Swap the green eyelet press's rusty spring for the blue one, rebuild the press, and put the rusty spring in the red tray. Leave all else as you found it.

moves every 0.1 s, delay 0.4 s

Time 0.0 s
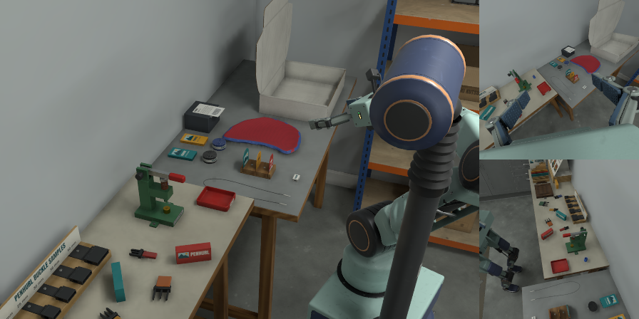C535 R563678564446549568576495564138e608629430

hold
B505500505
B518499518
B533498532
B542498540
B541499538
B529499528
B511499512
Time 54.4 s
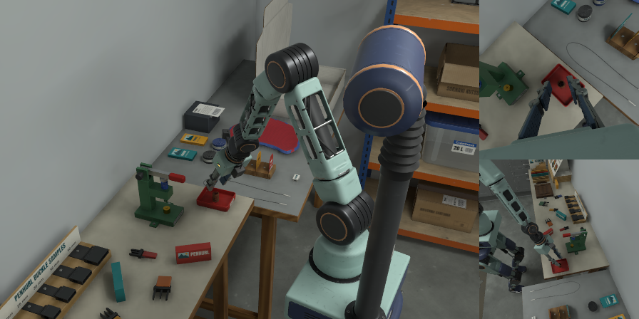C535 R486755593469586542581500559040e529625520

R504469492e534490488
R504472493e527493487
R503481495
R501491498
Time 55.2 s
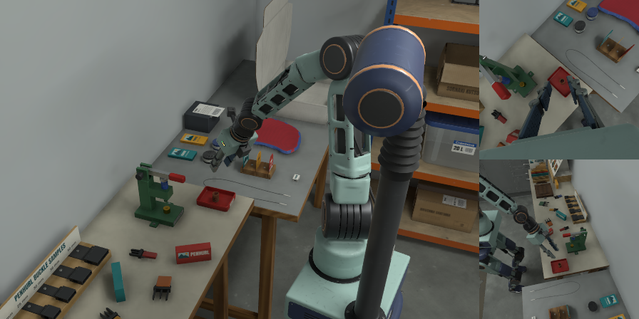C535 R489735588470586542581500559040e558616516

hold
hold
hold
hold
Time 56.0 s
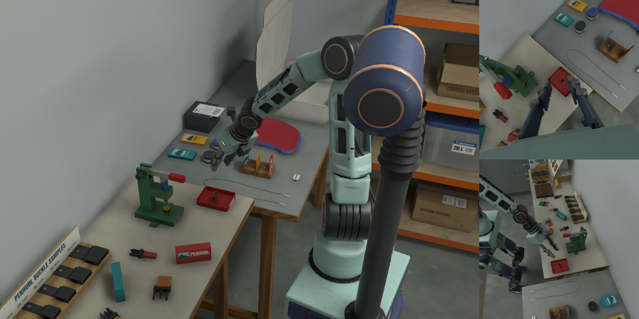C535 R489735588469586541581500559040e559616516

hold
hold
hold
hold
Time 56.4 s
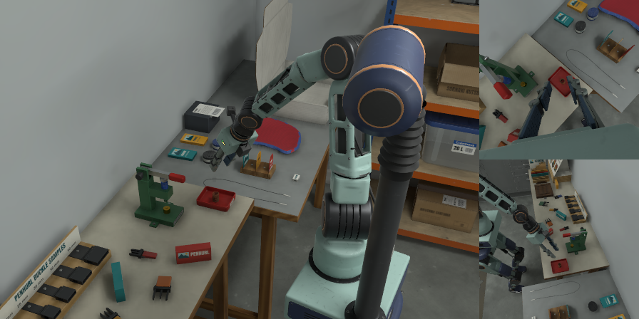C535 R489735588469586541581500559040e559616516

done
